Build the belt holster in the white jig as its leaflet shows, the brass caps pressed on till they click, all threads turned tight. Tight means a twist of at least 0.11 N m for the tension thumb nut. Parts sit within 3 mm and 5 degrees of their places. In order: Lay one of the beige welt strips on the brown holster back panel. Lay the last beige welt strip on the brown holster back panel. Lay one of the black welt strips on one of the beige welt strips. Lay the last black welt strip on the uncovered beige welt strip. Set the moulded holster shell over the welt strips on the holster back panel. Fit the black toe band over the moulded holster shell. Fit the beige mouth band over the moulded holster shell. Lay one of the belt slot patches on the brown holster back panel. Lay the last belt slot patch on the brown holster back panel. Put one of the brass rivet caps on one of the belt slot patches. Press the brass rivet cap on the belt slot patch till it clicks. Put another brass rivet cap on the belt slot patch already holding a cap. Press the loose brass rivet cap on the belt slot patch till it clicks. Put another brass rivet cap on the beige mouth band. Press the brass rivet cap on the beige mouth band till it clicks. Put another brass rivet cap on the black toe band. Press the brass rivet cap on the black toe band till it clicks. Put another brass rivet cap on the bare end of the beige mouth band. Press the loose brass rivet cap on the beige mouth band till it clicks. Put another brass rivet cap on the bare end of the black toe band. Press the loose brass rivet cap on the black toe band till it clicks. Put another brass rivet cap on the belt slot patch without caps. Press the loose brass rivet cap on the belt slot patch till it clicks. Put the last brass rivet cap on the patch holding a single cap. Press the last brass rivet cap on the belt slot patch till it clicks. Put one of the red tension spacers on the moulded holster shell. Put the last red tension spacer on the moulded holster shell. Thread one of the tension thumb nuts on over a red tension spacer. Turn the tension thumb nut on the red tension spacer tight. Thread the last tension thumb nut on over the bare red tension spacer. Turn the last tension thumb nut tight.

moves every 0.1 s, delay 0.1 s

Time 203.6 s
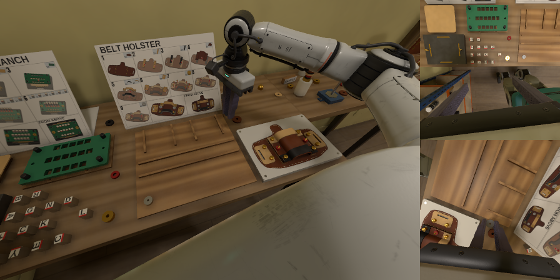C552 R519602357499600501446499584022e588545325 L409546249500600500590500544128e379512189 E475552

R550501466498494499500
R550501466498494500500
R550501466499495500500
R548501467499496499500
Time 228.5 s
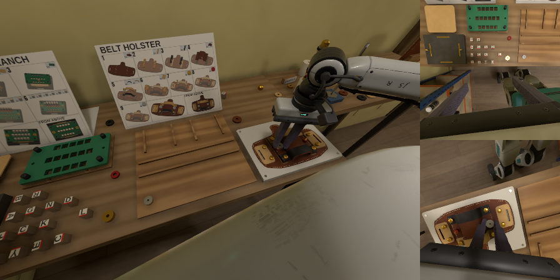C552 R562610329500600500401500511022e628539292 L409546249500600500590500544128e380512189 E475552

R501501501500556500500
R501501501500556500500
R501501501500557499500
R501501501500557499500
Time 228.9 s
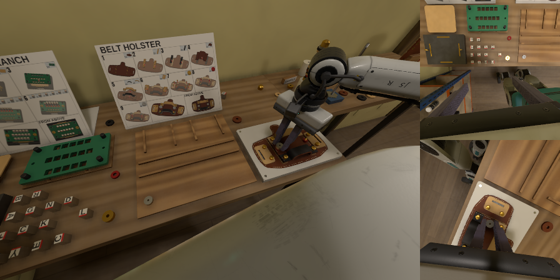C552 R562610329499600500452500587022e628538291 L409546249500600500590500544128e380512189 E475552

R501501501500556500500
R501501500500556500500
R501501500500557499500
R501501500500557499500
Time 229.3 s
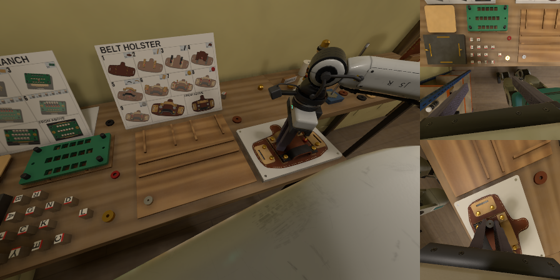C552 R562610329499600500534501594022e628538291 L409546249500600500590500544128e380512189 E475552

R501501500500556499500
R501501500500555500500
R501501500500555500500
R501501500500556499500
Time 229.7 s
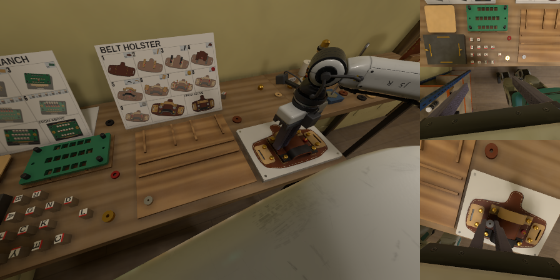C552 R562610329499600500588501547022e628538291 L409546249500600500590500544128e380512189 E475552

R501501500500556499500
R501501500500556500500
R501501500500556500500
R500501500500556500500
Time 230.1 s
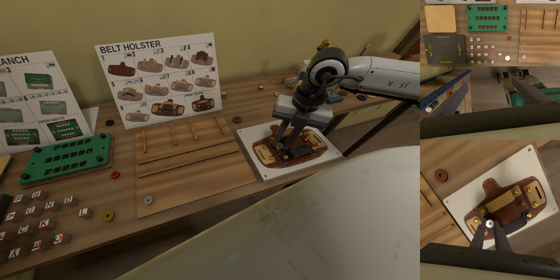C552 R562610329500600500594500465022e628538291 L409546249500600500590500544128e380512189 E475552

R500501500500556500500
R500501500500555500500
R500501500500555500500
R500501500500552500500
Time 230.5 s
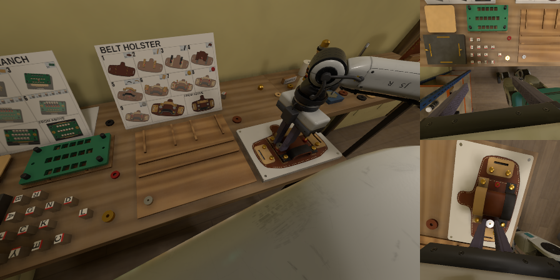C552 R562610329500600500526500403022e628538291 L409546249500600500590500544128e380512189 E475552

R500501500500533500500
hold
hold
hold
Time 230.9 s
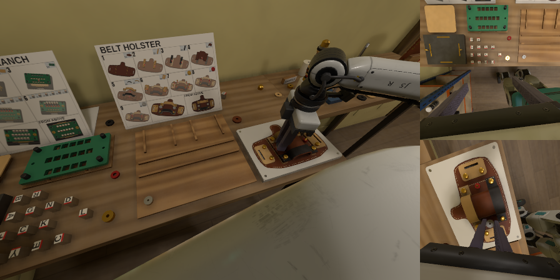C552 R562610329500600500486500401022e628538291 L409546249500600500590500544128e380512189 E475552

R500501500499500500510
R500501500499500500506
hold
hold
R500499500500487500500
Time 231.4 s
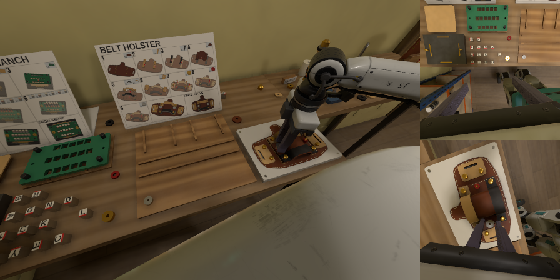C552 R563611328500600499486499401028e628539291 L409546249500600500590500544128e380512189 E475552

R500497500500464500500
R500497501501449500500
R500498501500445500500
R500498500500444500500
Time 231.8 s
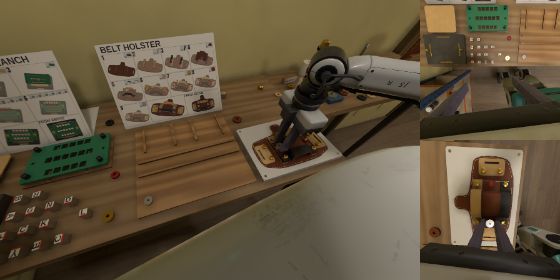C552 R563610329500600500531500405028e628538291 L409546249500600500590500544128e380512189 E475552

R500499500500444500500
R500500500500444500500
R500500500500445500500
R500500500500445500500
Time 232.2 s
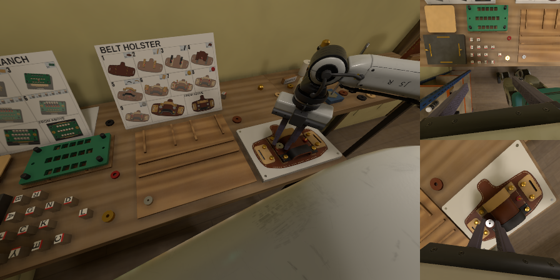C552 R562609329500600500592500460028e628539292 L409546249500600500590500544128e380512189 E475552

R500500500500444500500
R500500500500444500500
R500500500500444500500
R500500500500444500500
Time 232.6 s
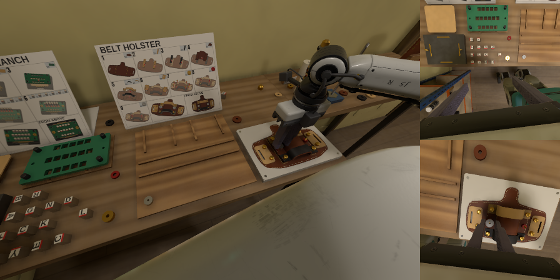C552 R563609329500600500591500542028e628539292 L409546249500600500590500544128e380512189 E475552

R500500500500444500500
R500500500499444500500
R500500500499445500500
R500500500500445501500
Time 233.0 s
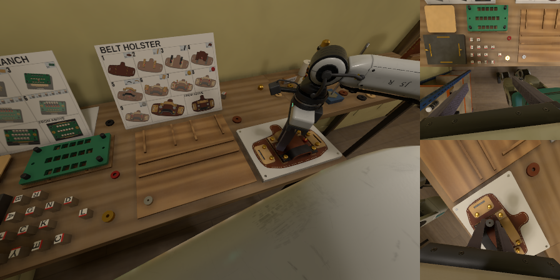C552 R563609329500600500528500596028e628539292 L409546249500600500590500544128e380512189 E475552

R500500500500444501500
R500500500500444500500
R499500500500444500500
R500500500500444500500
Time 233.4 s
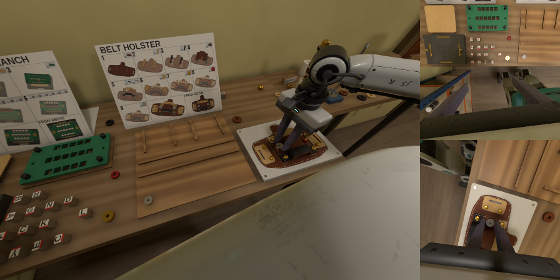C552 R563609329500600500457500590028e628538291 L409546249500600500590500544128e380512189 E475552

R500500500500444500500
R500500500500445500500
R500501500500445500500
R500502500500444500500
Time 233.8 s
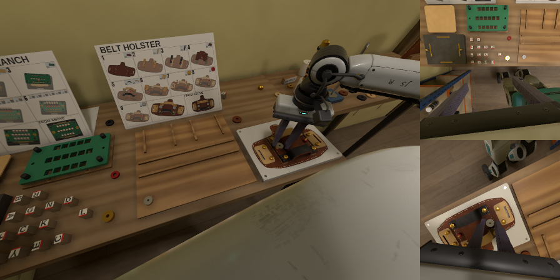C552 R562609329500600500401500517028e628538291 L409546249500600500590500544128e380512189 E475552

R500503500500444500500
R500503500500457500500
R500502500500479500500
hold
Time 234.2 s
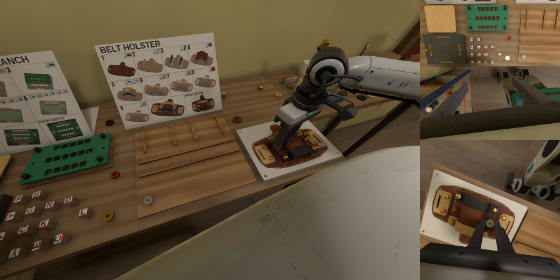C552 R562610329500600500417500444028e628539292 L409546249500600500590500544128e380512189 E475552

hold
R500501501500501500472
hold
hold
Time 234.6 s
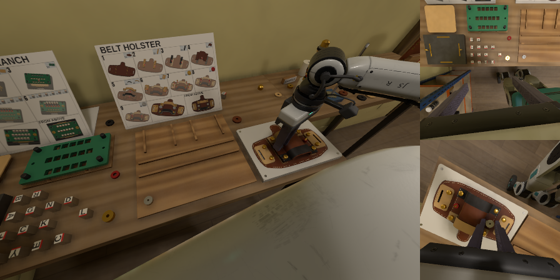C552 R562610328500600500420500439028e628539292 L409546249500600500590500544128e380512189 E475552

hold
hold
hold
R501501500500504500500
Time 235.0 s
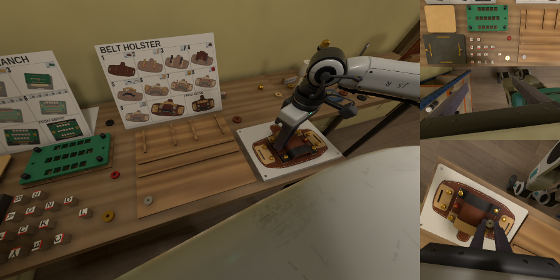C552 R562610329500600500420500440022e628539292 L409546249500600500590500544128e380512189 E475552

R501501500500524500500
R501501500500545500500
R501501500500555500500
R501501500500557500500
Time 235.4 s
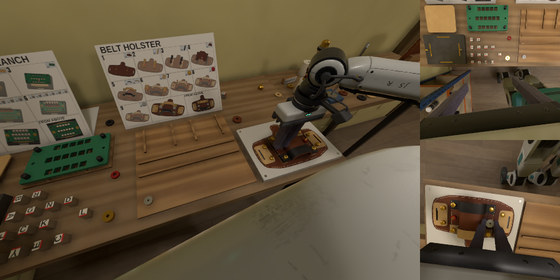C552 R562610329500600500402500481022e628539291 L409546249500600500590500544128e380512189 E475552

R501501500500557499500
R501501500500557499500
R501501500500557500500
R500501500500556500500
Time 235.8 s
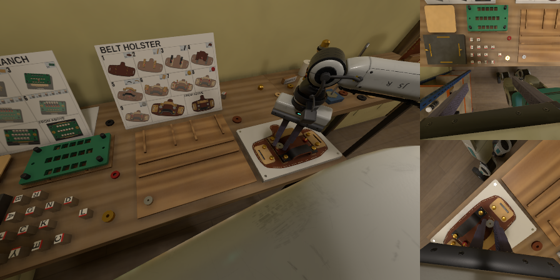C552 R562610329500600500421500562022e628539292 L409546249500600500590500544128e380512189 E475552

R500501500500556500500
R500501500500557500500
R500501500500557500500
R500501500500556500500
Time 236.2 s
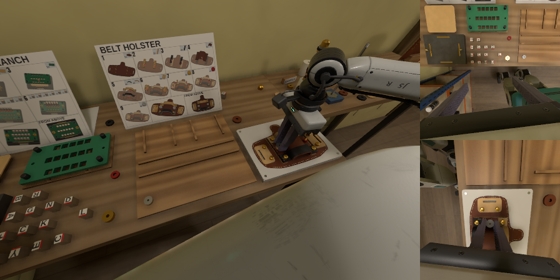C552 R562610329500600500484500599022e628539292 L409546249500600500590500544128e380512189 E475552

R500501501500556500500
R500501501500557500500
R500501501500557500500
R500501501500556500500
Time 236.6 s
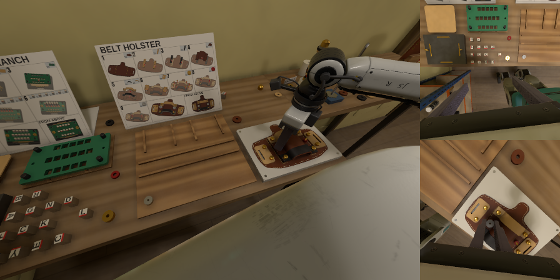C552 R562610329500600500572500569022e628539292 L409546249500600500590500544128e380512189 E475552

R501501501500556500500
R501501501500557500500
R501501501500557500500
R501501501500556499500
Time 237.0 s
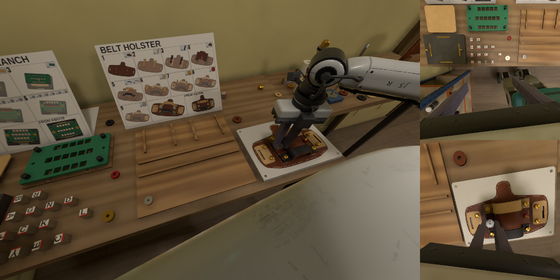C552 R562610329499600500600501491022e628539291 L409546249500600500590500544128e380512189 E475552

R501501501500556499500
R501500501500557499500
R501500501500557499500
R501500501500553499500
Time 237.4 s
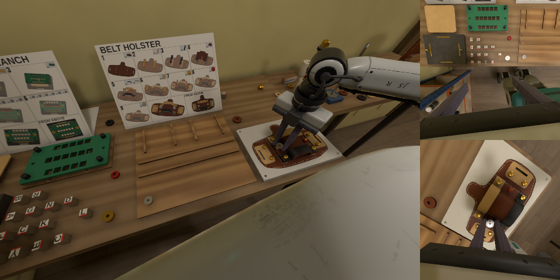C552 R562610329500600499567500426022e628539292 L409546249500600500590500544128e380512189 E475552

R501500501501533500500
R501500501501513500500
hold
hold
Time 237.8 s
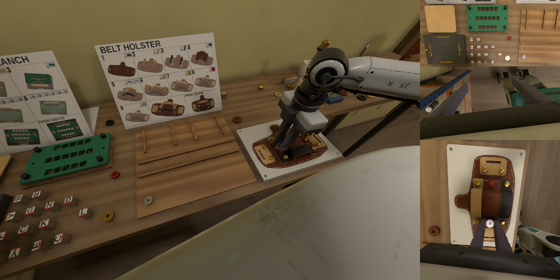C552 R562611329499600500523500403022e628538291 L409546249500600500590500544128e380512189 E475552

R501500500500514499500
R501500500500525499500
R501500500500519500500
hold
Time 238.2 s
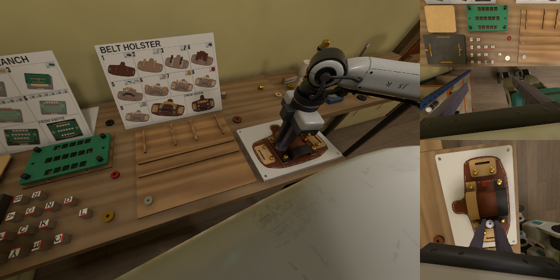C552 R563610328500600500502500400023e628539291 L409546249500600500590500544128e380512189 E475552

R499500501500502500500
hold
hold
R499500501500501501510
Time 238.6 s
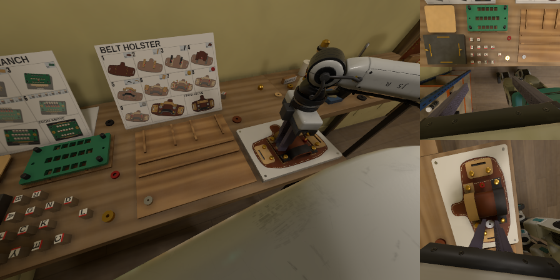C552 R563611329500600500499500400023e628539292 L409546249500600500590500544128e379512189 E475552

R499500501500501501508
hold
hold
hold
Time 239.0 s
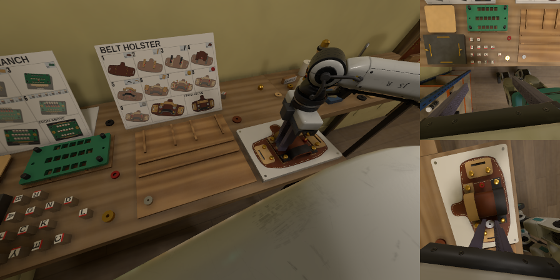C552 R563611329500600500498500400029e628539291 L409546249500600500590500544128e379512189 E475552

R500500500500500500500
hold
R500496499
R498491499500499500500
R492485497500493500500
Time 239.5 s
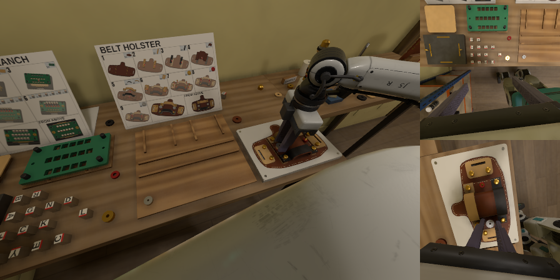C552 R563610329500600500498500400031e628539291 L409546249500600500590500544128e379512189 E475552

R483482493500486500500
R470488487500475500500e481541522
R460496483500465500500e468546531
R457500483500460500500e464533533
